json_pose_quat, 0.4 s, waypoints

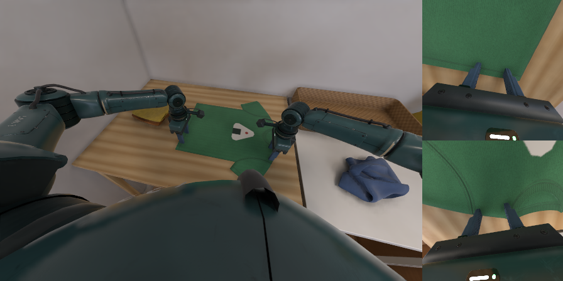R 474 -149 777, -1 0 -100, 100 0 -1, 50. L 466 238 777, 0 0 -100, -100 -1 0, 50. Base. Head 14 53. Camera 102 18 1276, 59 15 -79, 25 -97 0
{"right": {"position": [0.474, -0.149, 0.777], "rotation": [0.005, -0.707, -0.708, 0.002], "gripper": 0.050}, "left": {"position": [0.466, 0.238, 0.777], "rotation": [0.002, 0.711, -0.704, 0.000], "gripper": 0.050}, "base": [0.000, 0.000, 0.000], "head": [0.248, 0.919]}

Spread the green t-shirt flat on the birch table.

{"right": {"position": [0.474, -0.149, 0.771], "rotation": [0.005, -0.706, -0.708, 0.001]}, "left": {"position": [0.466, 0.238, 0.771]}}
